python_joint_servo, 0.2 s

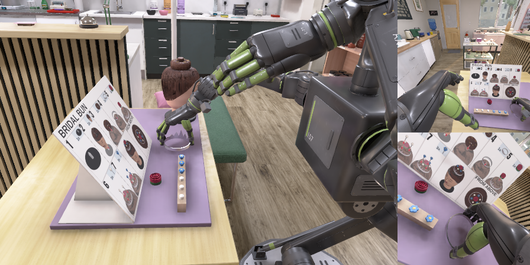R joints 89 56 -88 120 55 -75 68, 492 -202 801, 2 0 -100, 100 0 2, 88, tips 15 -7 124, 21 96 125, 4 97 125, -13 91 121, -27 89 109. L joints 120 52 -52 123 92 -103 105, 358 148 1140, 30 -53 -80, -92 -37 -10, 96, tips 15 12 123, 21 -106 124, 4 -106 125, -13 -107 122, -28 -104 102. Torso joints 230. Base. Camera 471 631 1285, -6 -88 -47, -100 5 3
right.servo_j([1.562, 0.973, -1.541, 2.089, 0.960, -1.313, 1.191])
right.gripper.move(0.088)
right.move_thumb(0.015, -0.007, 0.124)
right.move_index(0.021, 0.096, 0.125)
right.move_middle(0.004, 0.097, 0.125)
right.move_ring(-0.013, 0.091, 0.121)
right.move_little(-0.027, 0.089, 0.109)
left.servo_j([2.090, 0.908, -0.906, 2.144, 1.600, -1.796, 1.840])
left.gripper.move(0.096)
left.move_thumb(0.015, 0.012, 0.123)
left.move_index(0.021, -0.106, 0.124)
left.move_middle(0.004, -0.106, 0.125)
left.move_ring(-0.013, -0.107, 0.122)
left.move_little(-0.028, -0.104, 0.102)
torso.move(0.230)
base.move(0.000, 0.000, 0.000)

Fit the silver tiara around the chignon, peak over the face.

right.servo_j([1.649, 0.979, -1.514, 2.079, 1.044, -1.404, 1.211])
right.gripper.move(0.073)
right.move_thumb(0.015, 0.002, 0.125)
right.move_index(0.021, 0.090, 0.126)
right.move_middle(0.004, 0.095, 0.125)
right.move_ring(-0.012, 0.088, 0.121)
right.move_little(-0.028, 0.092, 0.108)
